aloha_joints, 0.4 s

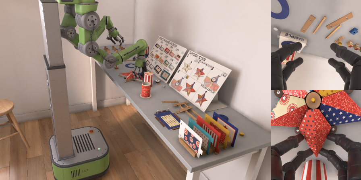R joints -14 -1 40 70 127 139 124, 497 -91 34, -1 1 -100, 96 29 -1, 42, tips 18 -30 146, 18 28 146, -18 13 146, -18 -12 146. L joints 24 -28 62 94 143 114 56, 495 382 184, 52 22 -82, -45 89 -4, 56, tips 18 36 147, 18 -36 147, -18 -35 147, -18 36 147. Torso joints 716. Base. Camera -256 -1632 763, 38 81 -44, 91 -41 4
[0.425, -0.483, 1.079, 1.632, 2.497, 1.986, 0.974, 0.45, 0.018, 0.036, 0.147, 0.018, -0.036, 0.147, -0.018, -0.035, 0.147, -0.018, 0.036, 0.147, -0.244, -0.021, 0.692, 1.219, 2.218, 2.432, 2.159, 0.33, 0.018, -0.030, 0.146, 0.018, 0.028, 0.146, -0.018, 0.013, 0.146, -0.018, -0.012, 0.146, 0.716, 0.000, 0.000, 0.000]

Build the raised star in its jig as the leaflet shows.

[0.425, -0.483, 1.078, 1.632, 2.497, 1.986, 0.974, 0.45, 0.018, 0.036, 0.147, 0.018, -0.036, 0.147, -0.018, -0.035, 0.147, -0.018, 0.036, 0.147, -0.244, -0.014, 0.657, 1.226, 2.249, 2.389, 2.190, 0.21, 0.018, -0.022, 0.144, 0.018, 0.014, 0.142, -0.018, 0.002, 0.142, -0.018, 0.000, 0.140, 0.716, 0.000, 0.000, 0.000]
